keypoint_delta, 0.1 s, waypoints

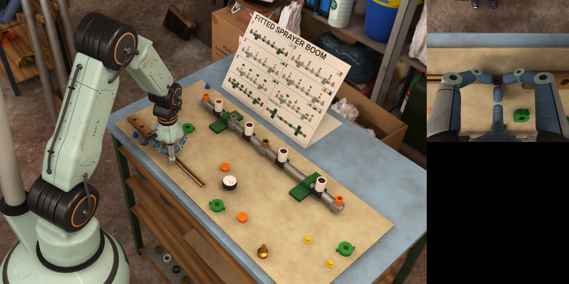R -133 1084 1019, 0 100 0, -18 0 98, 20, tips 0 -19 133, 16 9 132, -15 9 132. Base. Camera 1104, 0 71 70, 100 0 0

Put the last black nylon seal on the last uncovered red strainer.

R501501500498501504500501495t500502500i497499500m502498500 B499500500
